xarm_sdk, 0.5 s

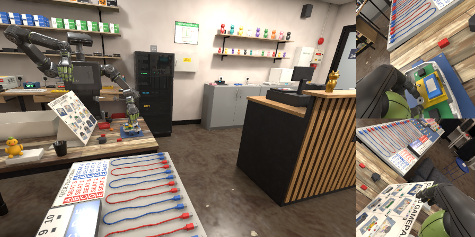R 424 -45 1106, 0 0 -100, 100 0 0, 96, tips 15 -12 123, 21 106 124, 4 106 125, -13 107 122, -28 104 102. L 562 314 804, -1 1 -100, -100 -9 1, 2, tips 13 -36 123, 16 -62 124, 7 -44 66, -10 -40 59, -22 -40 54. Base. Camera 1747 138 1244, -86 40 -32, 41 91 4
right.set_servo_cartesian([424.2, -44.9, 1106.3, -179.9, 0.1, 90.0])
right.set_gripper_position(850)
right.move_thumb(15.0, -12.0, 123.1)
right.move_index(21.1, 105.6, 124.2)
right.move_middle(3.9, 106.3, 125.3)
right.move_ring(-12.5, 106.7, 121.6)
right.move_little(-28.1, 104.4, 102.2)
left.set_servo_cartesian([562.4, 313.7, 804.2, 179.4, 0.4, -84.7])
left.set_gripper_position(19)
left.move_thumb(12.9, -35.6, 123.2)
left.move_index(16.2, -61.8, 124.0)
left.move_middle(6.6, -43.7, 65.9)
left.move_ring(-9.5, -40.4, 58.7)
left.move_little(-21.7, -39.6, 53.6)
base.move(0.0, 0.0, 0.0)

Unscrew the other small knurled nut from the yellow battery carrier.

right.set_servo_cartesian([424.2, -44.1, 1106.4, -179.9, 0.1, 90.0])
left.set_servo_cartesian([566.0, 311.7, 804.1, 179.1, 0.2, -135.0])
left.set_gripper_position(0)
left.move_thumb(16.1, -44.6, 121.1)
left.move_index(16.9, -55.1, 122.4)
left.move_middle(6.7, -43.3, 69.7)
left.move_ring(-9.5, -40.6, 62.0)
left.move_little(-20.7, -38.9, 56.0)
